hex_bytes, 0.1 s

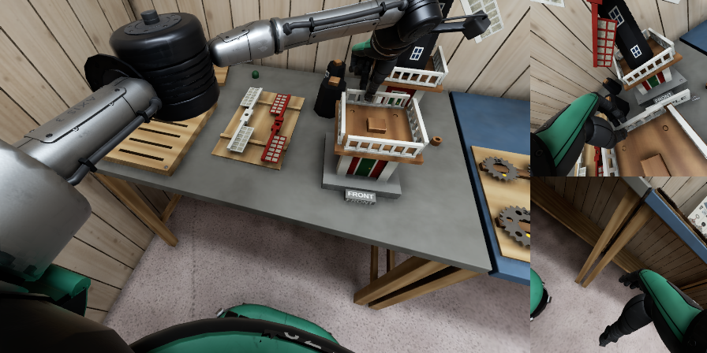R 451 647 -139, -1 100 1, 29 -1 96, 96, tips 15 -12 123, 21 106 124, 4 106 125, -13 107 122, -28 104 102. L 225 322 470, -1 100 -1, -14 -1 -99, 8, tips 15 -35 125, 24 -57 126, 6 -58 126, -10 -43 56, -22 -42 51. Base. Head 17 49. Camera 1316, -2 81 59, 100 3 0

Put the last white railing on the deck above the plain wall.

800800800800800800000800800800800800800800800800800800800800800800800800800800800800D5B7FF8328017FE7B38028007DF7FF80281080F7FB80D80D800800800800800
